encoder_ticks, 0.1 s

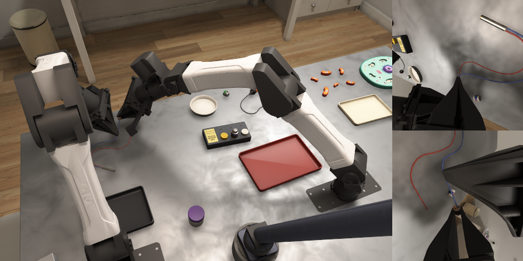R joints 46 53 62 16 87 71, 475 207 53, 49 58 -65, 18 66 73, 11. L joints -3 34 82 71 54 -29, 414 236 55, -6 -59 -81, 38 73 -57, 0. Camera -174 213 719, 60 -23 -77, -34 -94 1
2575,2645,2749,2232,3043,2857,11,2014,2433,2976,2858,2664,1722,0

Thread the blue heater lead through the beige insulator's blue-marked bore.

2575,2645,2749,2232,3043,2857,8,2014,2433,2976,2848,2664,1722,0
